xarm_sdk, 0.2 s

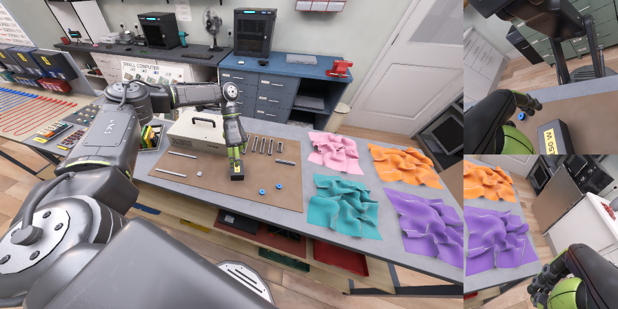R 348 -470 219, 0 0 -100, 82 -57 0, 0, tips 14 43 123, 24 50 125, 6 51 126, -10 41 60, -21 40 55. L 453 234 118, 0 0 -100, 74 67 0, 96, tips 15 9 124, 23 -102 125, 6 -102 125, -10 -41 66, -22 -39 59. Base. Head 28 48. Camera 92 36 572, 59 32 -74, 47 -88 0
right.set_servo_cartesian([348.4, -470.0, 219.2, 180.0, -0.1, 55.4])
right.set_gripper_position(0)
right.move_thumb(14.5, 43.0, 123.4)
right.move_index(24.2, 49.8, 125.4)
right.move_middle(5.5, 51.1, 125.6)
right.move_ring(-9.9, 41.3, 60.3)
right.move_little(-21.1, 40.4, 54.6)
left.set_servo_cartesian([452.8, 233.8, 118.2, 180.0, 0.0, 131.9])
left.set_gripper_position(850)
left.move_thumb(14.5, 9.0, 124.0)
left.move_index(23.4, -102.1, 125.0)
left.move_middle(6.0, -102.3, 125.0)
left.move_ring(-10.3, -40.5, 65.9)
left.move_little(-21.7, -38.6, 59.1)
base.move(0.0, 0.0, 0.0)
head.move(28.1, 47.9)

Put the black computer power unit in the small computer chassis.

right.set_servo_cartesian([348.3, -470.0, 218.6, 179.9, 0.0, 55.4])
right.move_thumb(16.3, 45.7, 122.5)
right.move_index(24.0, 49.1, 125.3)
right.move_middle(5.5, 48.6, 124.5)
right.move_ring(-10.0, 41.6, 60.1)
right.move_little(-21.0, 40.8, 54.1)
left.set_servo_cartesian([453.5, 212.3, 103.1, 180.1, -0.1, 123.2])
left.set_gripper_position(845)
left.move_thumb(14.6, 9.0, 124.0)
left.move_index(23.4, -101.9, 125.1)
left.move_middle(6.0, -102.1, 125.0)
left.move_ring(-10.3, -40.5, 66.0)
left.move_little(-21.4, -38.6, 59.2)
